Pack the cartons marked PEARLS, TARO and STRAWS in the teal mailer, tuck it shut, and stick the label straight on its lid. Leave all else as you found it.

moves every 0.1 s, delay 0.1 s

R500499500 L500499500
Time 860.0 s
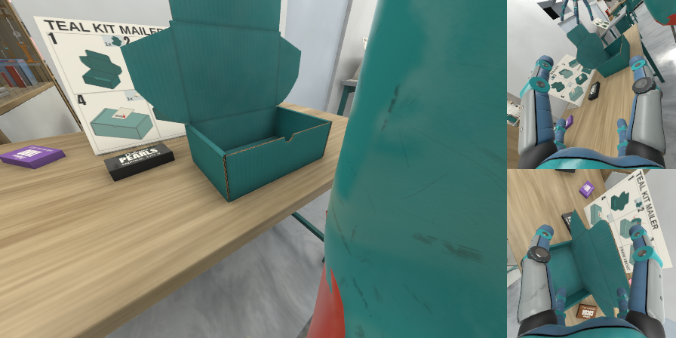C533 R497471334435573520535505593126t500427623i572500623m500572623r428500623e581473357 L433506246545507589589498455126t500573623i573500623m500427623r427500623e451551166 E443534

L500497499497499498500
L500493499492497495500
L498489498486494491500
L495486496481492488500
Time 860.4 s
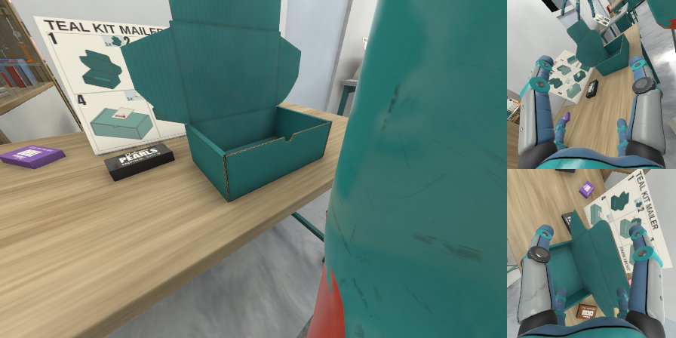C533 R497471335435573520535505593126t500427623i572500623m500572623r428500623e581473357 L433505246542512590590490459126t500573623i573500623m500427623r427500623e449550166 E443534

L491485492479490486500
L488485490479489485500e465483500
L484484489480487485500e464480501
L482485487481486486500e464477498
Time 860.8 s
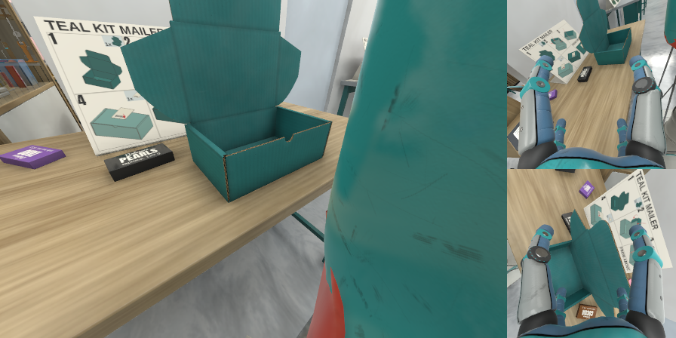C533 R497471335435573520535505593126t500427623i572500623m500572623r428500623e581473357 L428499242533532589590461481126t500573623i573500623m500427623r427500623e435544165 E443534

L480486485481485486500e461471485
L478486484482484486500e461466478
R501498499 L477487483483483486500e465462472
L476487483483482487500e470461473
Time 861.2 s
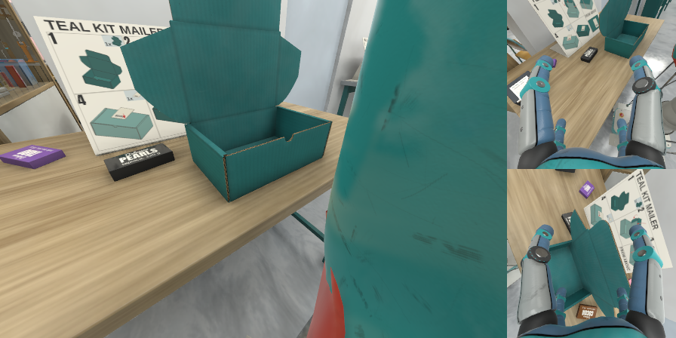C533 R497471334435573520535505593126t500427623i572500623m500572623r428500623e581473357 L417493235520553582578440519126t500573623i573500623m500427623r427500623e414527157 E443534

L475488482484481488500e475459471
L474490482485480488500e480460471
L475491482486479489500e485459471
L475492482486478490500e489460474
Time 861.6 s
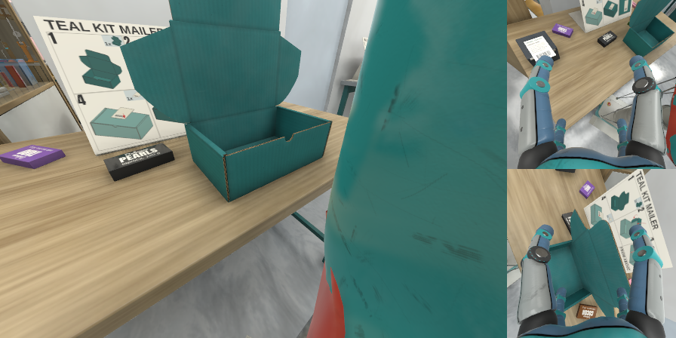C533 R497471334435573520535505593126t500427623i572500623m500572623r428500623e581473357 L405489227508569572555437554126t500573623i573500623m500427623r427500623e405509144 E443534

L476493483487477490500e492464479
L477495484488477491500e495462478
L478497485489476492500e497466482
L480498485489475493500e497471490
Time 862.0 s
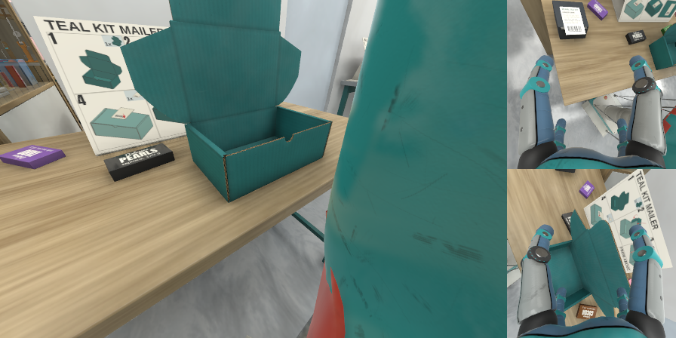C533 R497471334435573520535505593126t500427623i572500623m500572623r428500623e581473357 L394488219495581558523444580126t500573623i573500623m500427623r427500623e402493135 E443534

L483500488490475494500e499469488
L485502490491474495500e499473492
L488504491491474497500e498478497
L491506494492474497500e498476499
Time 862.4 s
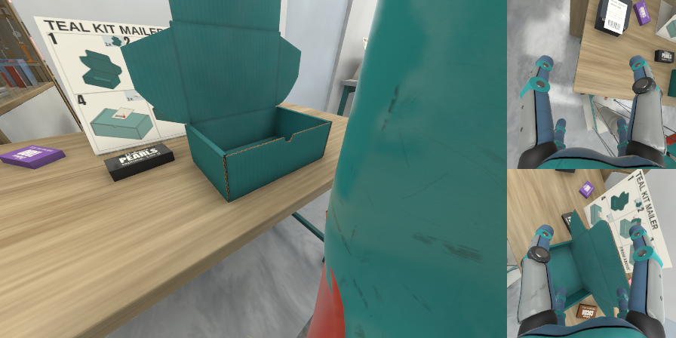C533 R497471334435573520535505593126t500427623i572500623m500572623r428500623e581473357 L387490214482589541485456589126t500573623i573500623m500427623r427500623e401482133 E443534

L495506496494477498500e498482501
L498505498496483499500e498488503
L500503499498490500500e499492502
hold
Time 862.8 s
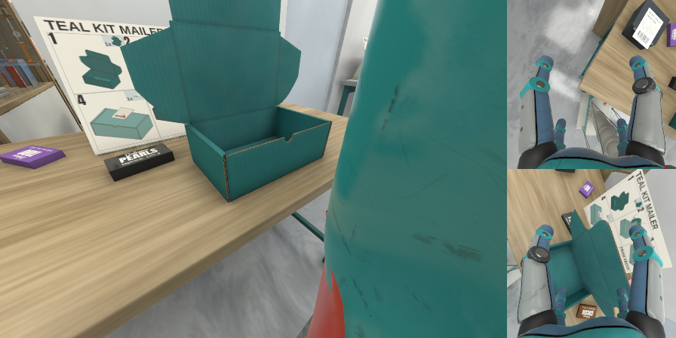C533 R497471334435573520535505593126t500427623i572500623m500572623r428500623e581473357 L385492213475592529461463584126t500573623i573500623m500427623r427500623e401475133 E443534

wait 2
L500499500
E503499
E519497
E548491
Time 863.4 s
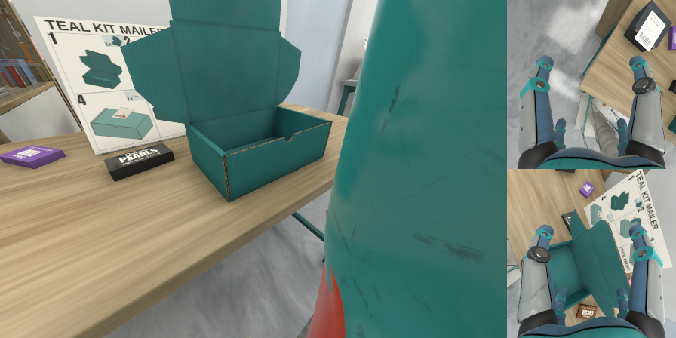C533 R498471334435573521536505593126t500427623i572500623m500572623r428500623e582473357 L385492213474592529461462584126t500573623i573500623m500427623r427500623e400475133 E443534

E583485
E612480
E629477
E632476
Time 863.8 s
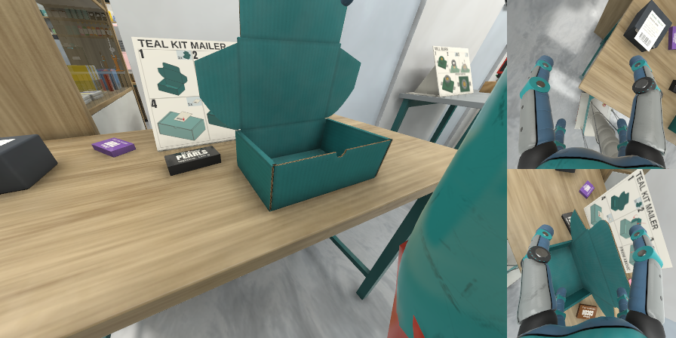C529 R535472329447573542566505575126t500427623i572500623m500572623r428500623e621474320 L386494256487592536494462592126t500573623i573500623m500427623r427500623e372477176 E464530

E620478
E594483
E559490
hold
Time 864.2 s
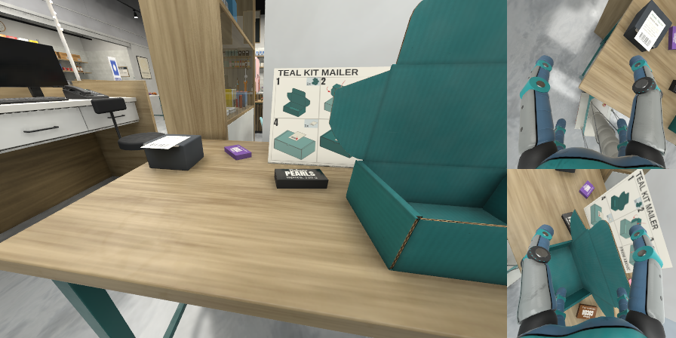C524 R577474302473573563594505534126t500427623i572500623m500572623r428500623e649476253 L412495307505592538538462584126t500573623i573500623m500427623r427500623e361478244 E492525

hold
hold
hold
hold
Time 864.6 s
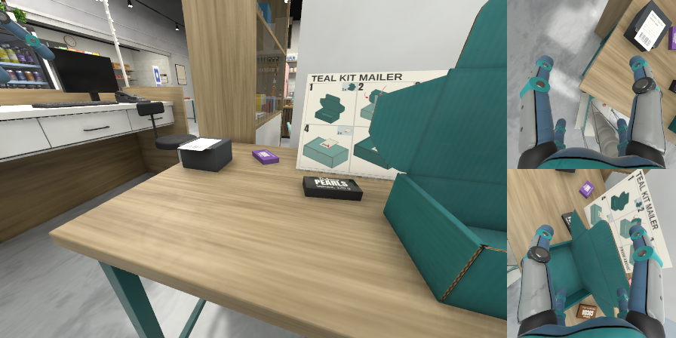C523 R582474297477573564596505528126t500427623i572500623m500572623r428500623e650476243 L417495313508592538544462582126t500573623i573500623m500427623r427500623e362478253 E496524

hold
hold
B496500500
B487500500
B477500500
